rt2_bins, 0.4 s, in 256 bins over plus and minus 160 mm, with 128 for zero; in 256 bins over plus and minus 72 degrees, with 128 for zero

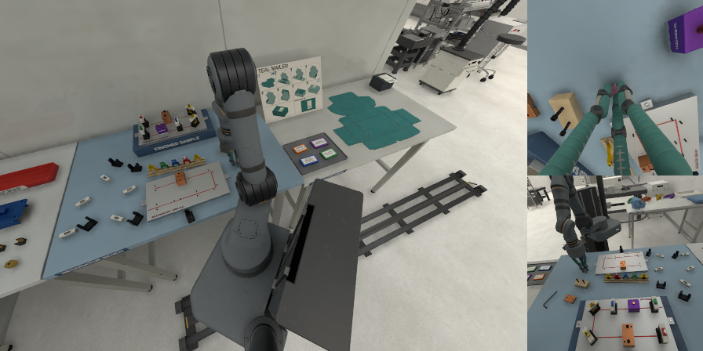R 293 -347 17, 1 -1 -100, -90 44 -1, 15. Base. Camera -32 101 664, 22 -54 -81, -92 -38 0

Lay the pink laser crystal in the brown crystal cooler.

0 132 132 140 128 128 123 239 128 128 128
